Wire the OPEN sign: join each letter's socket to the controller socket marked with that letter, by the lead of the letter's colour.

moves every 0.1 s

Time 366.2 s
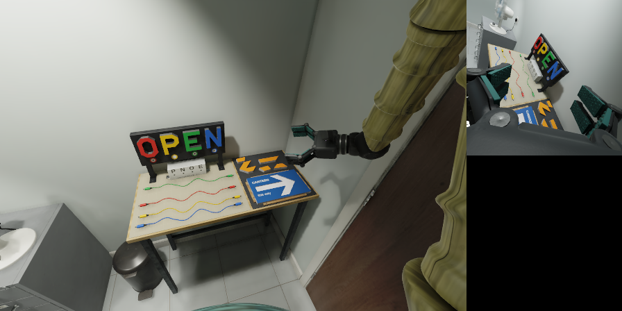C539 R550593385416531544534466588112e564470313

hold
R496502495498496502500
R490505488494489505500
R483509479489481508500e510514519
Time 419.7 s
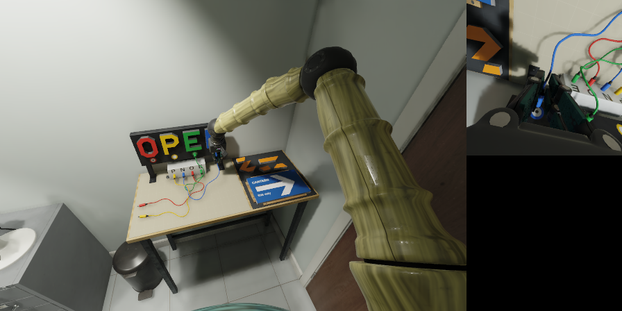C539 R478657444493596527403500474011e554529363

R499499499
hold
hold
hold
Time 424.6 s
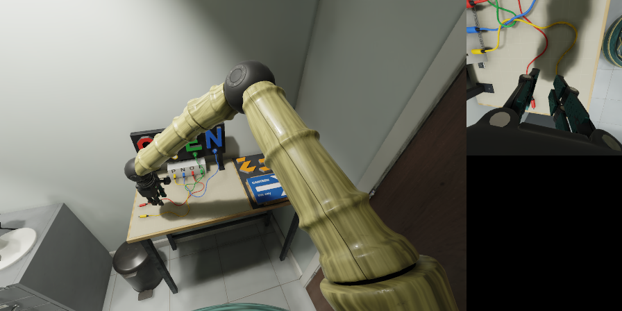C539 R414668382499598517499517402029e509538358

R477532481482487501500e503559518
R486527490490494501500e499540509
R494519497496498501500
R499508500
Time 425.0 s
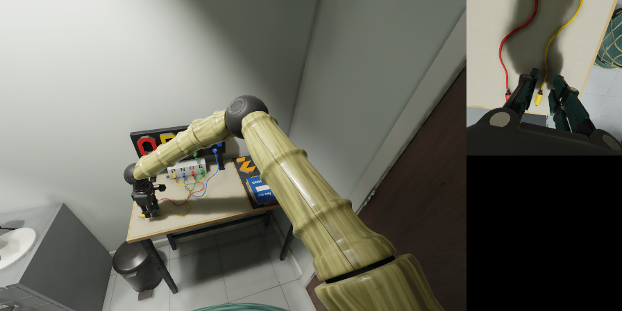C539 R407680377497600500511500401029e509557363

hold
hold
hold
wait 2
R501500500
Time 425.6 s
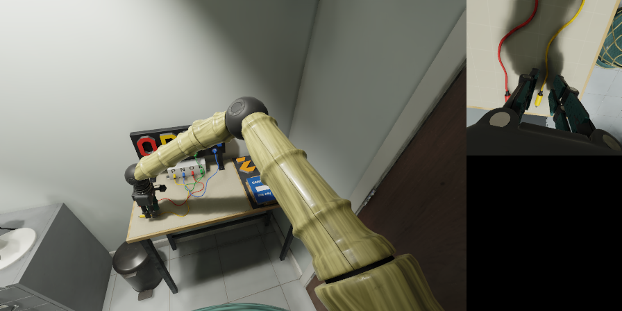C539 R407680377497600500511500401029e509557363

hold
R501500500
hold
hold
R494506499
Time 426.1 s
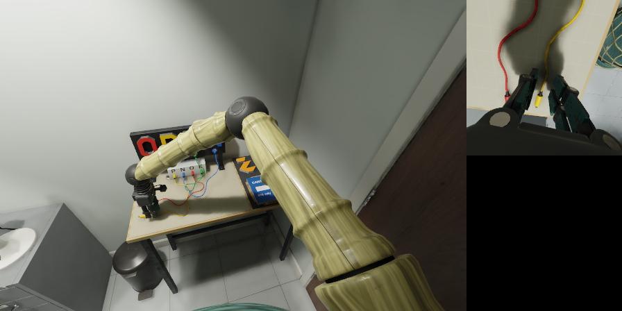C539 R407680377497600500511500401029e509557363

R488511499
R488512498
R492509498
R497505498
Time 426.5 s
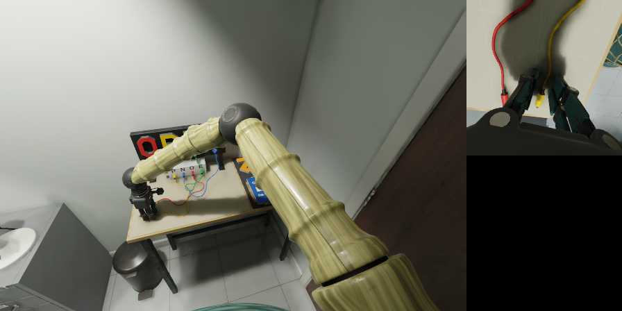C539 R403685376497600500511500401029e504561362

R499501499500500500470
hold
hold
hold
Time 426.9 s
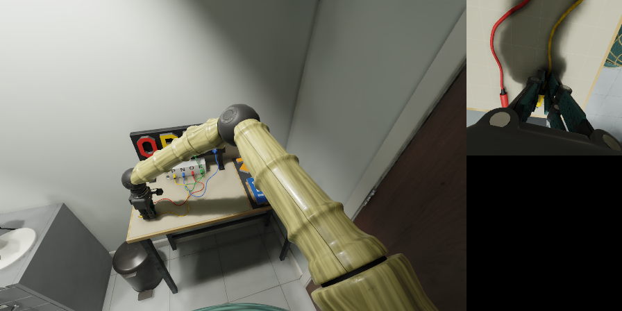C539 R402685376497600500511500401011e504561362

hold
hold
R500487500500501502500e508492502
R501474501500503505500e518485505
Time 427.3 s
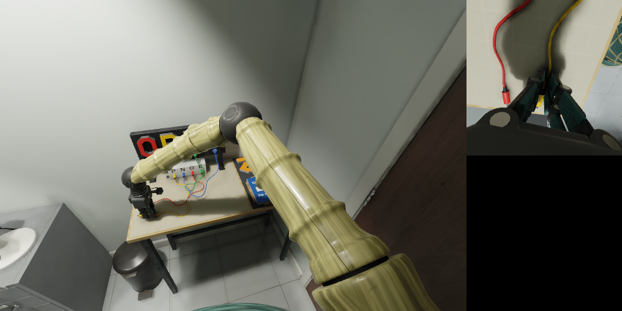C539 R403682376495600500510500400011e505560362

R505469509498510514500
R510471518495517523500
R514475527493520527500
R517482530491522526500
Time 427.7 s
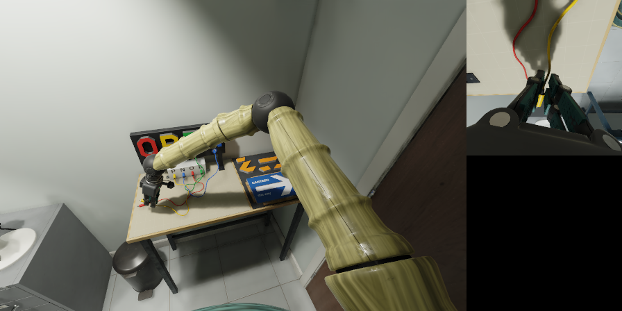C539 R407670385463593499485493401011e526555368

R518484532488524522500e564519513
R519484534486525517500
R521485537486527509500
R522485537487529500500
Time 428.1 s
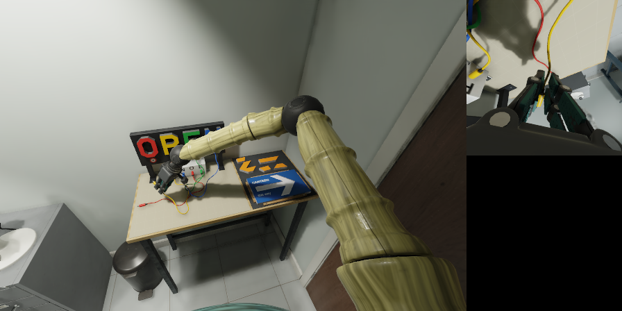C539 R415663400445583500452468418011e548559371

R520485535491530491500
R518487533495529485500e465447485
R516488532500529481500e450448480
R514490533503528480500e439454476
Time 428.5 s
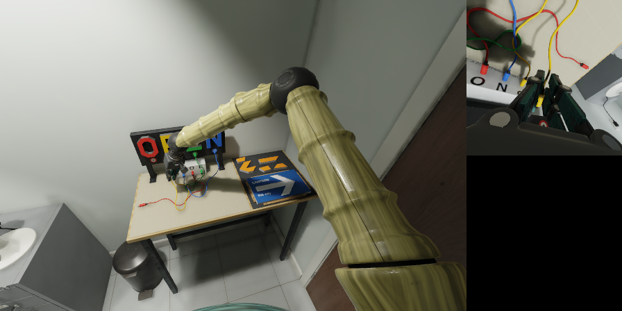C539 R424658415467593515416478450011e537540366

R509493534506525481500e435467475
R503496532507521484500
R498498527505514489500
R496499520503506494500
